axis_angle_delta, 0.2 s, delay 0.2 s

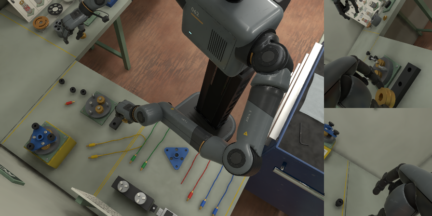R 449 -484 1074, 37 -10 -93, 93 -5 37, 23, tips 16 19 124, 26 74 125, 6 44 75, -13 40 66. L 469 -70 976, 27 -6 -96, -9 99 -9, 17, tips 18 -23 123, 25 -67 125, 6 -45 64, -14 -43 56. Camera 597 357 2023, -24 -32 -92, -78 62 -1

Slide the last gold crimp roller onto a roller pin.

right position: 0.0 0.0 0.0; rotation: 0.49 -0.63 0.60 0.1; gripper: 2.4; thumb: 0.0 0.0 0.0; index: 0.0 0.0 0.0; middle: 0.0 0.0 0.0; ring: 0.0 0.0 0.0
left position: 3.8 -9.2 0.2; rotation: -0.05 0.03 -1.00 6.6; gripper: 0.2; thumb: 0.1 -1.3 -0.3; index: -0.1 1.2 -0.4; middle: 0.0 0.0 0.0; ring: 0.0 0.0 0.0
